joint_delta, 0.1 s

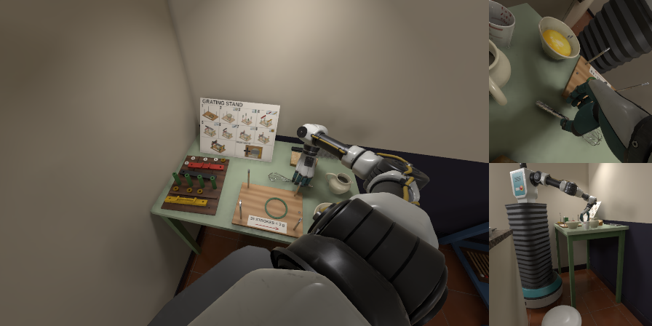R joints -7 67 85 92 -101 -136, 257 -533 918, 12 -2 -99, -64 76 -10, 34, tips 15 22 124, 21 71 126, 5 71 125, -13 71 122, -28 74 109. Torso joints 449. Base. Head -36 49. Camera 54 -53 1548, 53 -38 -75, -59 -81 0

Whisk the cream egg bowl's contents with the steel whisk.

R544447456443473488501t500500500i500500500m500500500l500500500 B500500500
